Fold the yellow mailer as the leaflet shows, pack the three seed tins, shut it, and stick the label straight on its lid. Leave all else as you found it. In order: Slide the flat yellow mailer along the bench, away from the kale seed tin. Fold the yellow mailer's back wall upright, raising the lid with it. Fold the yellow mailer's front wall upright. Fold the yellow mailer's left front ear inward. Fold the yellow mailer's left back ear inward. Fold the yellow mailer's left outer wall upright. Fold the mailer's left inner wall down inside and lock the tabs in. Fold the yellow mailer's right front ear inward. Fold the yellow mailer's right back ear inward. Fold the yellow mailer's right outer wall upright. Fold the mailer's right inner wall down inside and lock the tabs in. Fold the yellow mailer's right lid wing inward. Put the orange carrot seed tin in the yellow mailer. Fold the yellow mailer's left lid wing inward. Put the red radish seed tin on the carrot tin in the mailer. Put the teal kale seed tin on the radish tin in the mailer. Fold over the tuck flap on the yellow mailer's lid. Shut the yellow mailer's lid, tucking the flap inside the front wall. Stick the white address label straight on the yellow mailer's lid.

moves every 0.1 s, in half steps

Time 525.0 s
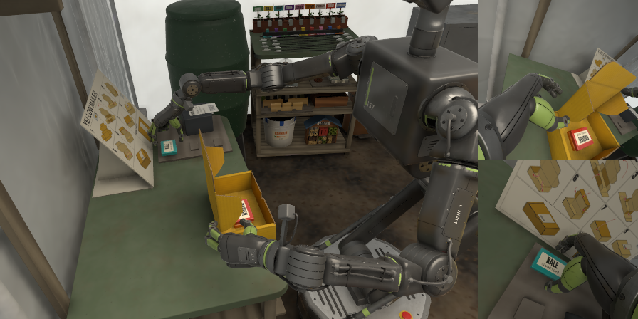C536 R429666512500600500403500478075t515502625i524591625m506591625r490540566l479539560e524622542 L488645387478538590597500523050t515486625i524421625m507421625r490460566l479461560e592654363

hold
hold
hold
R502500499
hold
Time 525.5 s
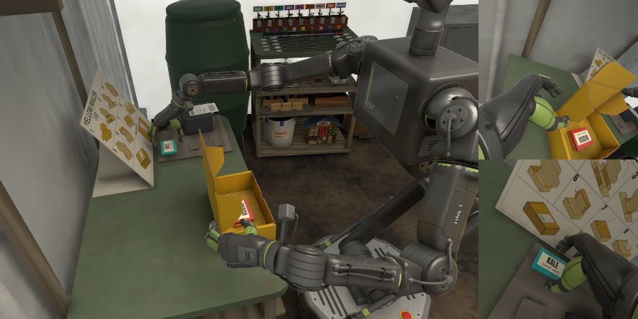C536 R429667512500600500402500478075t515502625i524591625m506591625r490540566l479539560e524622542 L488645387478538590597500523050t515486625i524421625m507421625r490460566l479461560e592654363

hold
hold
R504506499t500504500i500495500m500495500
R504516499
R503520501t500504500i500495500m500495500
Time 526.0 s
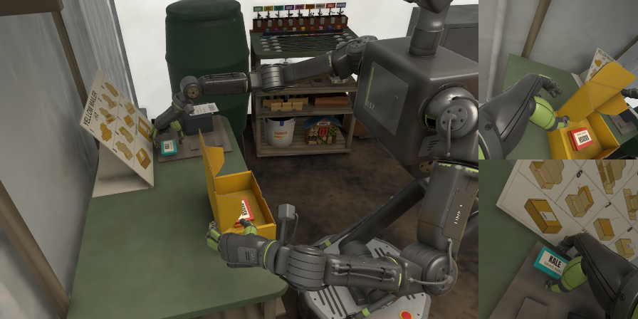C536 R429669512500600500403500478067t515505625i524587625m506587625r490540566l479539560e525623541 L488645387478538590597500523050t515486625i524421625m507421625r490460566l479461560e592654363

R500516500t500504500i500497500m500497500
R502508499t500501500i500499500m500499500
R503502501t501506500i500497500m500497500r500500499l500500499
R503498501t500502500i500499500m500499500r500500501l500501500
